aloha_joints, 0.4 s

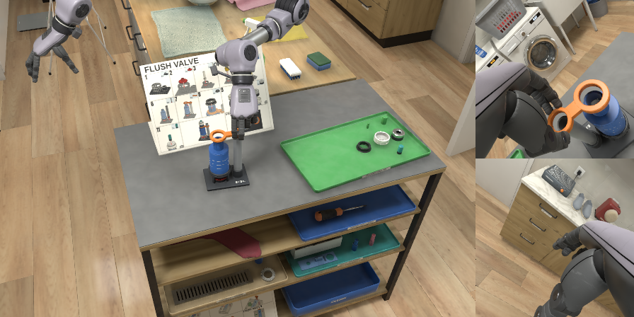R joints 44 -7 53 154 67 -143, 704 -141 1159, 0 0 -100, 87 -50 0, 96, tips 15 -12 123, 26 105 124, 5 106 125, -16 106 122, -40 102 103. L joints -4 3 93 -24 -64 50, 441 351 1044, -1 -3 -100, -72 -69 2, 33, tips 14 -21 124, 22 -69 125, 5 -69 125, -12 -43 56, -28 -40 51. Torso joints 772. Base. Camera 1226 1050 1916, -55 -48 -68, -66 75 0
[-0.065, 0.044, 1.617, -0.412, -1.111, 0.881, 0.34, 0.014, -0.021, 0.124, 0.022, -0.069, 0.125, 0.005, -0.069, 0.125, -0.012, -0.043, 0.056, -0.028, -0.040, 0.051, 0.764, -0.114, 0.927, 2.684, 1.164, -2.495, 1.00, 0.015, -0.012, 0.123, 0.026, 0.105, 0.124, 0.005, 0.106, 0.125, -0.016, 0.106, 0.122, -0.040, 0.102, 0.103, 0.772, 0.000, 0.000, 0.000]

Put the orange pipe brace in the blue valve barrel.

[-0.071, 0.057, 1.576, -0.380, -1.059, 0.901, 0.18, 0.015, -0.031, 0.122, 0.022, -0.065, 0.124, 0.005, -0.064, 0.123, -0.012, -0.043, 0.056, -0.027, -0.039, 0.051, 0.764, -0.115, 0.927, 2.684, 1.164, -2.495, 1.00, 0.015, -0.012, 0.123, 0.026, 0.105, 0.124, 0.005, 0.106, 0.125, -0.016, 0.106, 0.122, -0.040, 0.102, 0.103, 0.772, 0.000, 0.000, 0.000]
